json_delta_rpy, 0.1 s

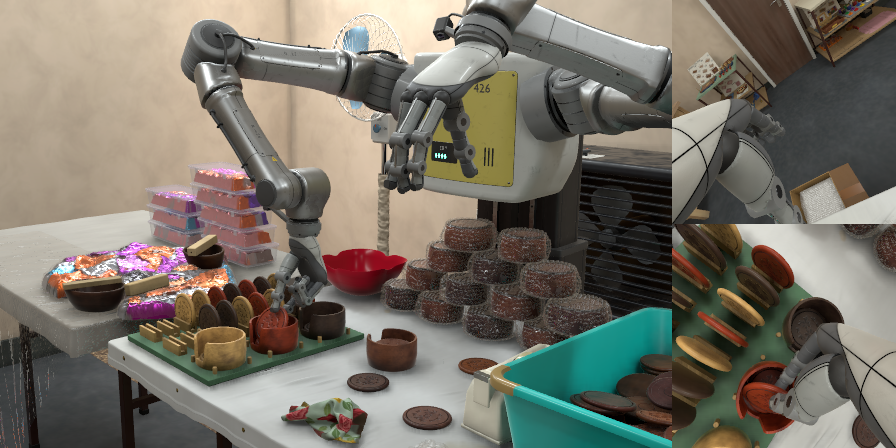R 454 -177 83, 64 -6 -77, -76 6 -64, 0, tips 17 39 135, 18 61 136, 7 48 68, -11 47 60. L 698 364 425, 0 0 -100, -100 0 0, 104, tips 9 10 133, 25 -112 135, 6 -113 135, -11 -113 131. Base. Camera 1421 922 560, -70 -69 -21, -70 71 0

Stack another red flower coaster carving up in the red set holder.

{"right": {"grip": 0.01, "thumb": {"thumb_x": -0.2, "thumb_y": -1.9, "thumb_z": 0.1}, "index": {"index_x": 0.1, "index_y": 1.4, "index_z": 0.0}}}
